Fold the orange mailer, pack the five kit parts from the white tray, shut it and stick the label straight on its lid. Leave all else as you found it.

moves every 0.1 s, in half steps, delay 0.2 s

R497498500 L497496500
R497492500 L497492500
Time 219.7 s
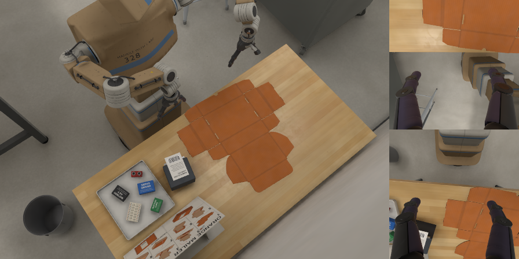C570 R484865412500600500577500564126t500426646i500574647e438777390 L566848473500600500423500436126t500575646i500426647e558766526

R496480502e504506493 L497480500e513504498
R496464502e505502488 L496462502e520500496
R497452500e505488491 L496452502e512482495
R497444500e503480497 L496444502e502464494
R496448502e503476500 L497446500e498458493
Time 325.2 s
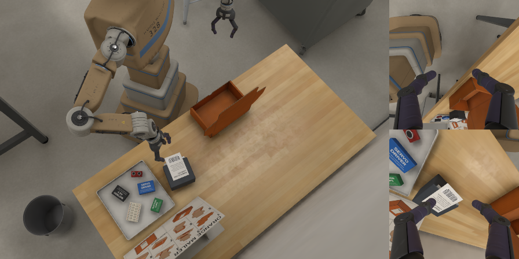C570 R475866356526596489542499591070t500456646i500543647e405780364 L547863515499595469594490468069t500543646i500457646e546787589

R441506399502570504500
R443506401503570503500
R441508399503570503500
R440508398502570504500
R444508402500568503500
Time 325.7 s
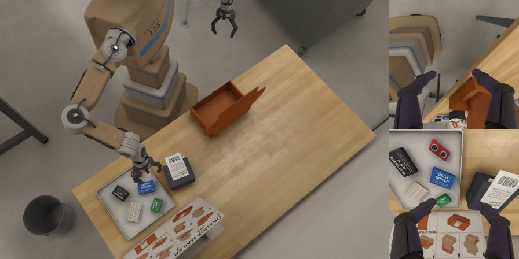C570 R457868324511597479592498539070t500456646i500543647e406780363 L547863515499595469594490468069t500543646i500457646e546787589

R449508409500564503500
R454508418502556504500
R466504439500542503500e577520487
R484500470499522502500e548504496
hold
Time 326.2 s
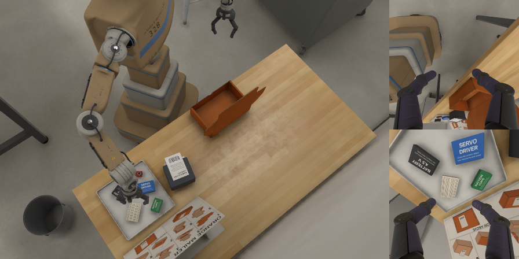C570 R444872301498598480599499485070t500456646i500543647e422786360 L547863515499595469594490468069t500543646i500457646e546787589

hold
hold
hold
hold
R500496506
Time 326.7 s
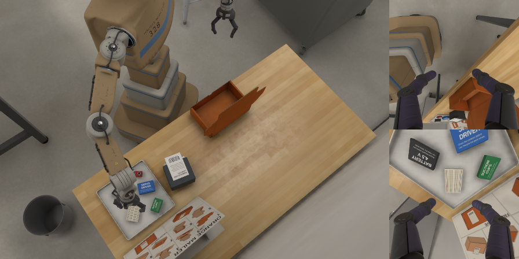C570 R444872299497598480599500483070t500456646i500543647e424786360 L547863515499595469594490468069t500543646i500457646e546787589

hold
hold
R499530504
R497562503500498500500
R497572500
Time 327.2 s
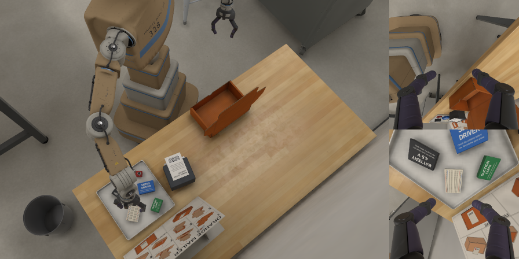C570 R444877300496598480599500483070t500456646i500543647e424787360 L547863516499595469594490468069t500543646i500457646e546787589

R497570500498498499500
R497560500
R496546502
R499536504
R500528503
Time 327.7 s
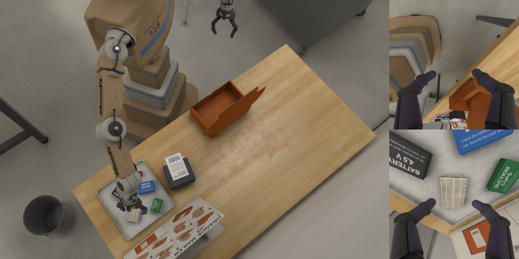C570 R443894299497598480599500484070t500456646i500543647e433798361 L547863515499595469594490468069t500543646i500457646e546787589

R500514503
hold
hold
Rt500505500i500495500
hold
Rt500505500
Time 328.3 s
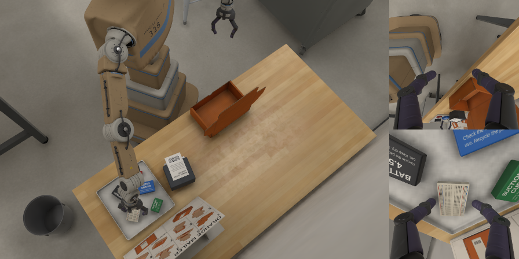C570 R443897299497598479599500484069t500457646i500543647e437803363 L547863515499595469594490468069t500543646i500457646e546787589

Rt500505500i500495500
Rt500505500i500495500
Rt500505500i500495500
Rt500505500i500495500
Rt500505500i500495500
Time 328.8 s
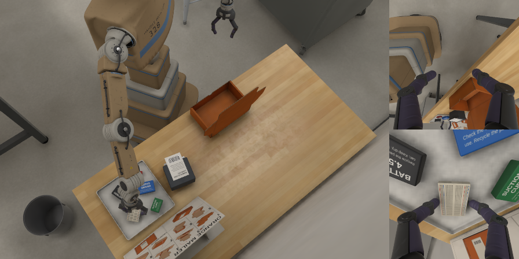C570 R443897299497598479599500484054t500465646i500536647e437803363 L547863515499595469594490468069t500543646i500457646e546787589

Rt500501500i500499500
Rt500505499i500492499
Rt500510497i500484496
Rt500514496i500478494
Ri500479495
R499496504t500514497i500479495
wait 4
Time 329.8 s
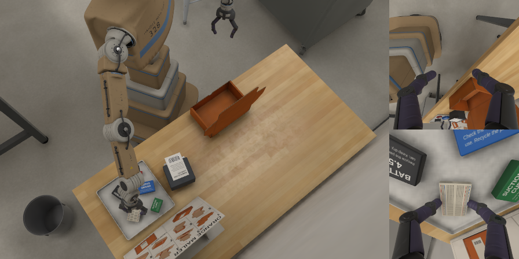C570 R443897299497598479599500484048t500468646i500533646e437803363 L547863515499595469594490468069t500543646i500457646e546787589

R496496505
hold
hold
R498496506
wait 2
R498468506
R498436506
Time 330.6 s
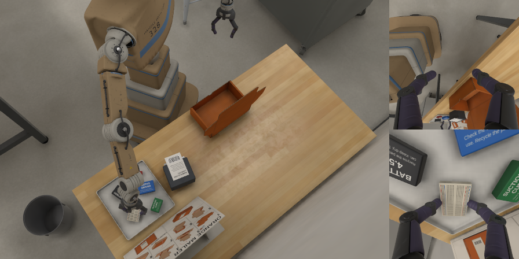C570 R443897299497598479599500484048t500468646i500533646e436803363 L547863515499595469594490468069t500543646i500457646e546787589

R496402505
R502388510
R518408537502496501500
R538438567502492501500
R552464590501490498500
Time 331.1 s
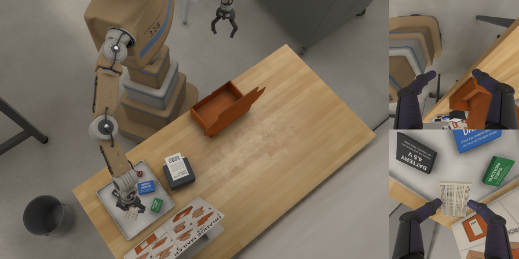C570 R444877300497598479599500485048t500468646i500533646e421787360 L547863515499595469594490468069t500543646i500457646e546787589

R562480603501488498500
R565488609503488500500
R569490610503486500500
R571492608503486500500
R572492609503486500500
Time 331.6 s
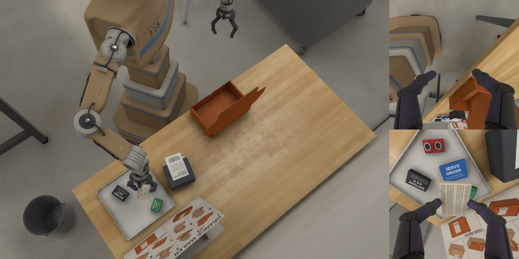C570 R459870325499598478600500495048t500468646i500533646e415784361 L547863515499595469594491468069t500543646i500457646e546787589

R572492607503486500500e562506490
R575492606503486500500e577504493
R576492605501486498500e590496496
R576494605502484501500e602484501
R577492603502484501500e617474511
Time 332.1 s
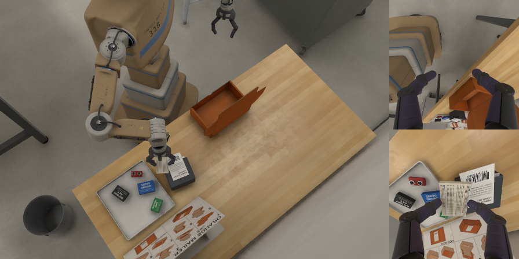C570 R481868356503598479599499510048t500468646i500533646e431785359 L547863515499595470594491468069t500543646i500457646e546787589

R579494602502484501500e622464523 Le500500500
R578496596500484500500e623456537 Le500502500
R581494593500482500500e622454552
R582496592501482498500e611470561
R585496591501482498500e600490565
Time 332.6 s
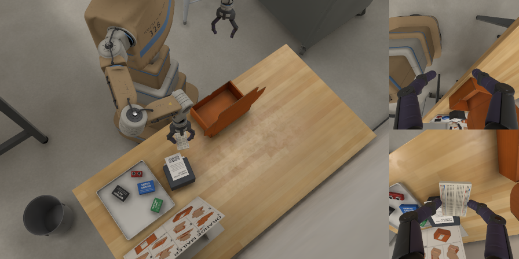C570 R500868380505598479597500524048t500468646i500533646e464775367 L547863516499595469594490468069t500543646i500457646e546787589

R586500587503482500500e589504568
R590502588503480500500e585508579
R593504585501480498500e577508585
R594504581500480497500
R598506573498478499500
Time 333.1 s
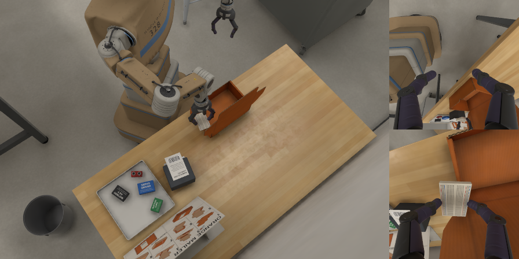C570 R525868404508598481592501540048t500468646i500533646e488774388 L547863516499595469594490468069t500543646i500457646e546787589

R602508569500476497500
R600510562500478497500
R595510552500478497500
R561506534500486497500
R522500511500494497500
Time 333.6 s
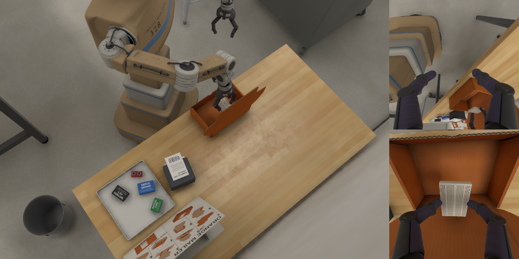C570 R555872425511598483581501559048t500468646i500533646e502780417 L547863516499595469594490469069t500543646i500457646e546787589

hold
hold
hold
hold
R495496496
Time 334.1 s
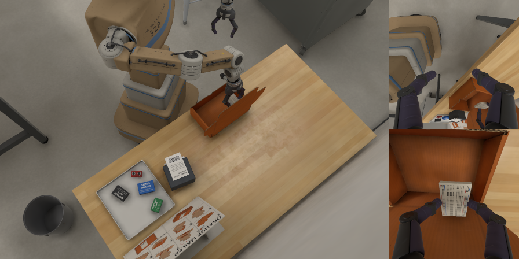C570 R558872426513598483579500561048t500468646i500533646e503782421 L547863516499595469594490468069t500543646i500457646e546787589

R494498492
hold
hold
hold
R496528499
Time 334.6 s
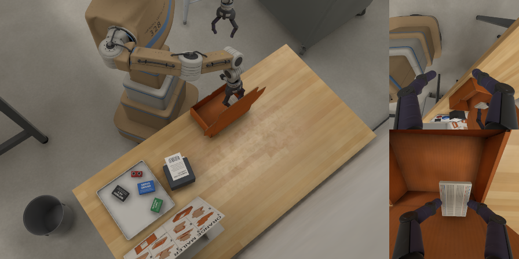C570 R558872425513598483579500561048t500468646i500533646e502782420 L547863516499595469594491468069t500543646i500457646e546787589

R496560499
R496572499
R497568497
R497562497
R496552499
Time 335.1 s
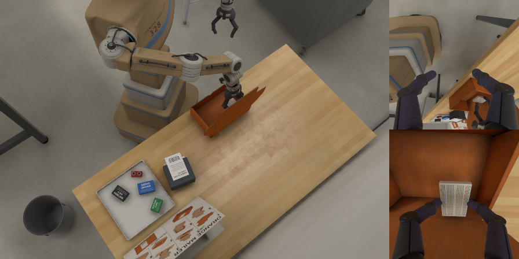C570 R558887425512598483579501561048t500468646i500533646e502793425 L547863516499595469594490469069t500543646i500457646e546787589

R496540499
R496528499t500511498i500484497
R494514500t500504499i500495499
Rt500499500i500501500
Rt500497500i500503500
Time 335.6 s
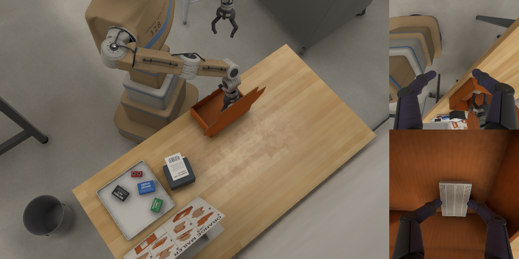C570 R558898425512598483579500561049t500468646i500533646e500804434 L547863516499595469594490468069t500543646i500457646e546787589

Rt500495500i500505500
Rt500491500i500509500
Rt500491500i500510501
R491496498t500492500i500510501
Rt500497500i500509501
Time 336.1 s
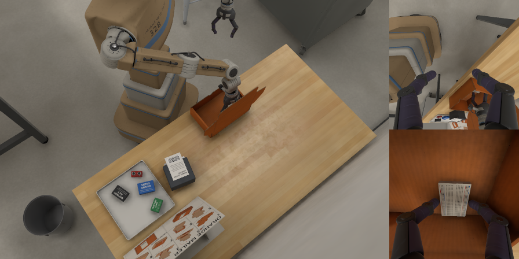C570 R558898425513598483579500561065t500458646i500539646e500804434 L547863516499595469594491468069t500543646i500457646e546787589

Rt500501500
hold
Rt500502500
hold
Rt500501500
Ri500503500
R491494498
R490474499i500502500
R489446501i500498500
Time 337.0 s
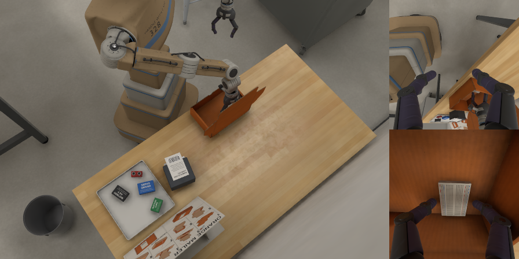C570 R558898425513598484579500561070t500458646i500544647e500804434 L547863516499595469594490468069t500543646i500457646e546787589

R485410505i500496500
R474394506502498501500t500501500i500498500e505408433
R447410488502488501500t500499500i500498500e491424406
R419444465500476503500e469448386
R404462446500468503500
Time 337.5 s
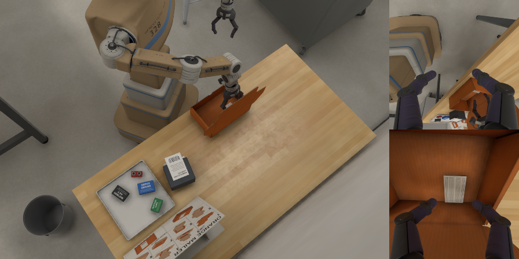C570 R553877425514598484577500564068t500458646i500543647e501785413 L547863516499595469594490468069t500543646i500457646e546787589

R397472435500466503500
R397480430502466501500
R399482427502466501500
R402486424500468503500
R403488419499468504500
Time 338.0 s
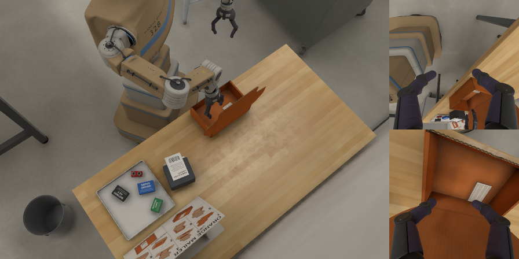C570 R530870410519597488556499583069t500457646i500543647e483777381 L547863516499595469594491468069t500543646i500457646e546786589

R407490418500470503500
R409494416500472503500
R411496416500472503500
R414496413502472501500
R417496410500474500500
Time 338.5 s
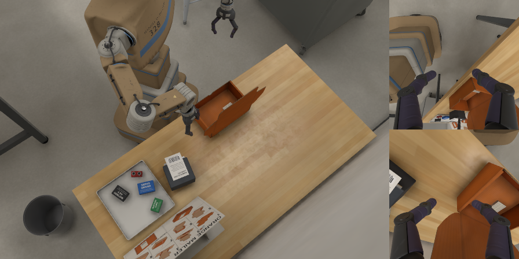C570 R503868386520598494527500596069t500457646i500543647e449777362 L547863516499595469594491468069t500543646i500457646e546786589

R418498411499474502500
R421502411499474502500
R422502409499474502500
R424502408499476502500
R424502408497476500500e443518514
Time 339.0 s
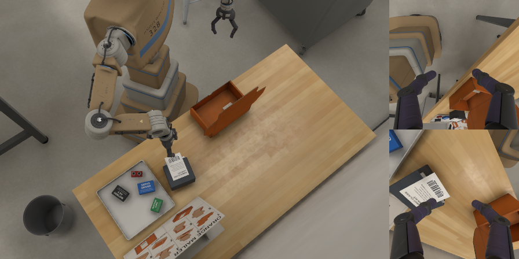C570 R481869360521598500503499600069t500457646i500543647e416781360 L547863515499595469594490468069t500543646i500457646e546786589

R426504408497476500500e463514513
R428504406497478500500e485508505
R429506405499478502500e504498498
R432506410499480502500
R456502441497486500500
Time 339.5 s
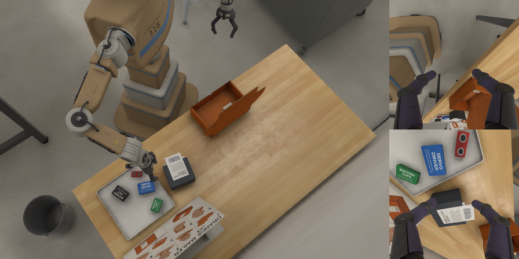C570 R461871334521598505481499598069t500457646i500542647e407784363 L547863515499595469594490468069t500543646i500457646e546787589

R484498479
hold
hold
hold
hold
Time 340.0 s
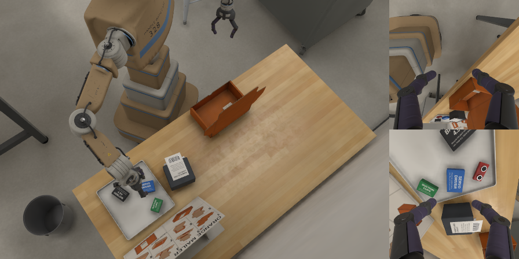C570 R456871326521598506475500597069t500457646i500542647e409784362 L547863515499595469594490468069t500543646i500457646e546787589

R500498506
R502498507
R500496506
hold
hold
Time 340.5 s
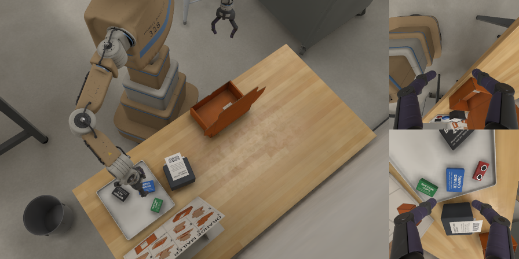C570 R456872327521598505475500597069t500457646i500542647e409784362 L547863515499595469594490468069t500543646i500457646e546787589

R500502503
R499528504
R497556503
R499568502
R499568502
R499558504
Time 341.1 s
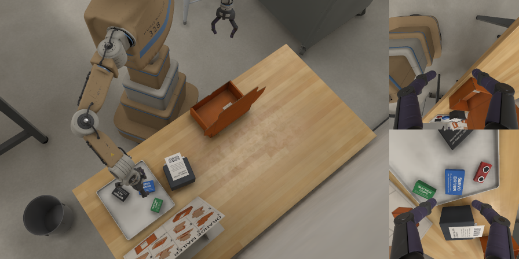C570 R456883327520598506475500597069t500457646i500542647e414785361 L547863515499595469594490468069t500543646i500457646e546787589

R499550504
R497538503
R497530503
R497516503
hold
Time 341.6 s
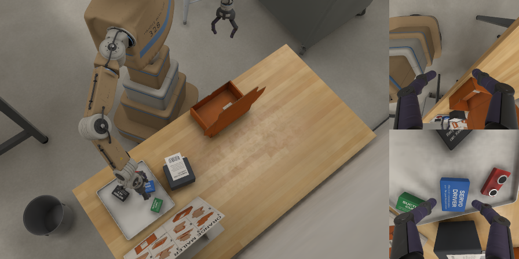C570 R456895327520598506475500597069t500457646i500542647e421789360 L547863515499595469594490468069t500543646i500457646e546787589

hold
Rt500505500i500495500
hold
Rt500505500i500495500
Rt500505500i500495500
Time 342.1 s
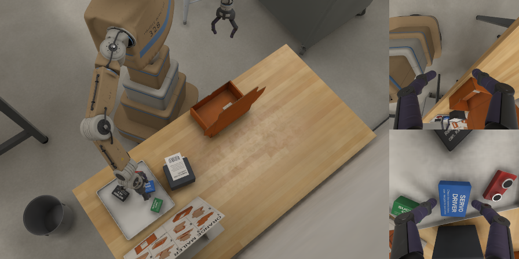C570 R456897327521598505476500597063t500461646i500540647e421789360 L547863515499595469594490468069t500543646i500457646e546787589

Rt500505500i500495500
Rt500505500i500495500
Rt500505500i500495500
Rt500505500i500495500
Rt500501500i500499500
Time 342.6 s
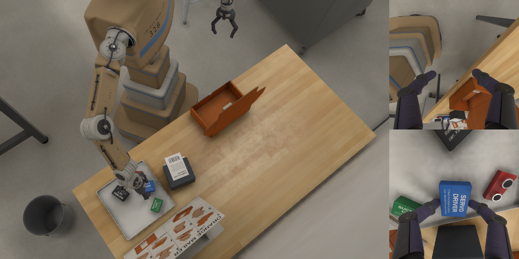C570 R456897327521598505476500597049t500468646i500533647e421789360 L547863515499595469594490468069t500543646i500457646e546787589

Rt500505499i500491499
Rt500510497i500484496
Rt500514496i500479494
Ri500480495
Rt500514497i500479495
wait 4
R499494502
hold
hold
hold
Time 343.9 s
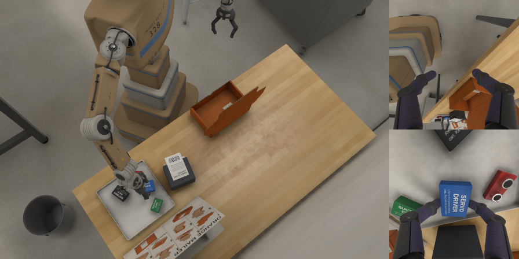C570 R456897327521598505475500597046t500469646i500532646e421789360 L547863515499595469594490468069t500543646i500457646e546787589

R499472502
R499444502
R497414503
R501396508500502500500
R513404527502506501500
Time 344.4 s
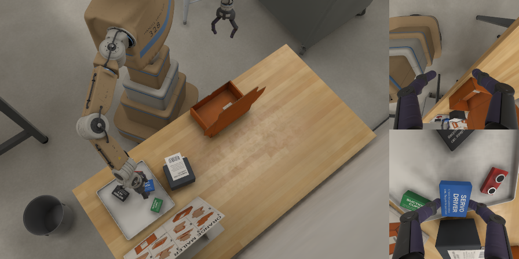C570 R456887327521598505476501597046t500469646i500532646e414786361 L547863515499595469594491468069t500543646i500457646e546787589

R529430549502510501500
R547456572502518501500
R559476591502522501500
R564484600502526501500
R564488600503526500500
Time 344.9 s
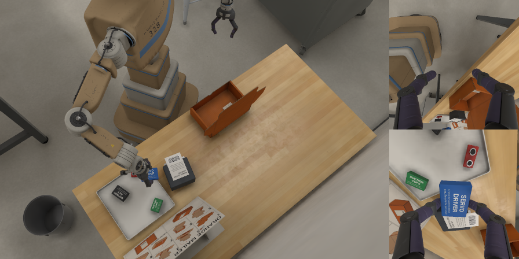C570 R468870344520598501491501600046t500469646i500532646e406784363 L547863515499595470594491468069t500543646i500457646e546787589

R567488597501526498500
R570488594501526498500
R571490592503528500500
R574492595503530500500
R573492589501530498500
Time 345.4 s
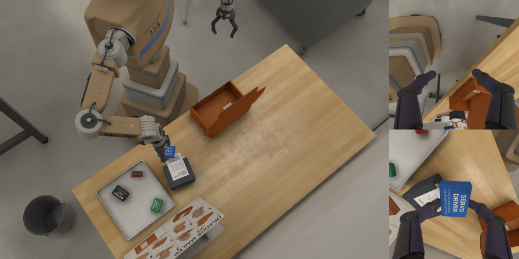C570 R485868367520598496514501599046t500469646i500532646e421782360 L547863515499595470594490468069t500543646i500457646e546787589

R578494588501532498500e631492507
R582496586501534498500e642492525
R581498580501534498500e638492539
R585500579501534498500e637484555
R591502575500536500500e636484572
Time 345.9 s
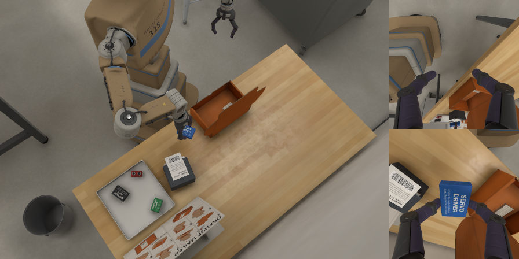C570 R509868392519598490545500589046t500469646i500532646e456780364 L547863516499595470594491469069t500543646i500457646e546787589

R593506570500538500500e623482584
R594510562501540498500e606494591
R601510555500540497500
R593512545500538497500
R557508528500524497500
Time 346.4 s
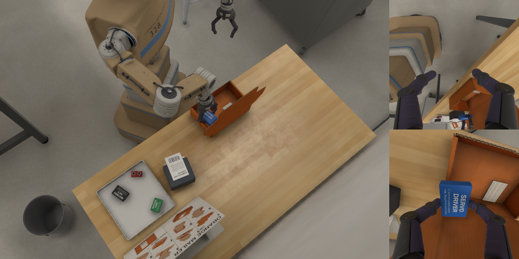C570 R532871407514598485572501570046t500469646i500532646e487778386 L547863516499595469594491469069t500543646i500457646e546787589

R518502510
hold
hold
hold
hold
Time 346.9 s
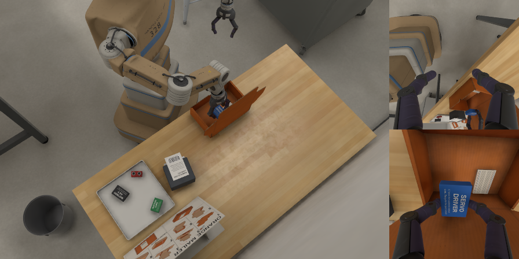C570 R540872411513598483579500561046t500469646i500532646e493780394 L547863516499595469594490468069t500543646i500457646e546787589

hold
R495498496
hold
R497498497
hold
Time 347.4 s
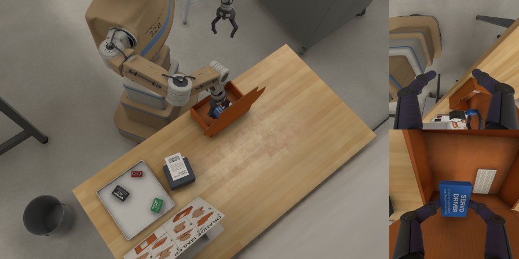C570 R540872410513598483579500562046t500469646i500532646e492780394 L547863516499595469594491468069t500543646i500457646e546787589

hold
R497528500
R497560500
R497574500
R498570499500500500500
R496560499
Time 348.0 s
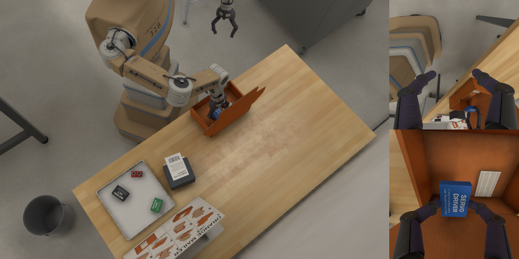C570 R540883410513598483579500562046t500469646i500532646e493788395 L547863516499595469594490469069t500543646i500457646e546787589

R497550500
R497538500
R498526499t500511498i500484497
R497514500t500504499i500495499
Rt500499500i500501500
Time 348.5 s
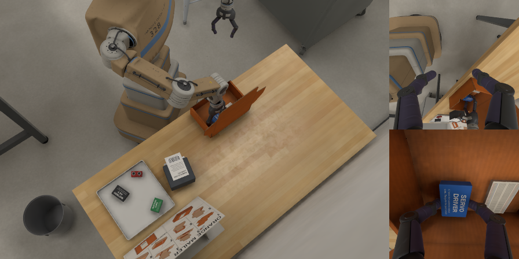C570 R540897410512598483579501561047t500469646i500532646e494797399 L547863516499595469594490468069t500543646i500457646e546787589

Rt500497500i500503500
Rt500495500i500505500
Rt500491500i500508500
Ri500509500
Rt500496500i500508500
